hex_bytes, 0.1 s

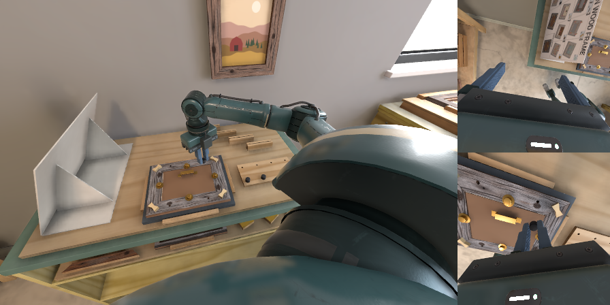R -93 431 445, 1 100 -1, 73 0 69, 16. L -580 108 138, -7 94 33, 98 1 19, 110. Base. Head -45 42. Camera 522, 0 67 74, 100 0 0

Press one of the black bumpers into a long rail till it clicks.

8D07437EF800800800FFF800800800800800800000800800800800800
